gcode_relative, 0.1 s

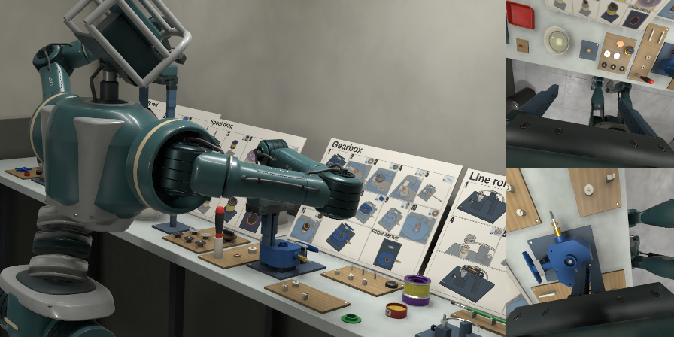R 395 -106 874, 1 0 -100, -100 -2 -1, 4. L 330 276 1131, 0 0 -100, 0 -100 0, 110. Base. Camera -811 -1435 1416, 64 74 -20, 76 -64 5

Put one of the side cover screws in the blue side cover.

T1 G91 G1 X0.0 Y0.0 Z0.0 A0.0 B0.0 C0.0 S14.4
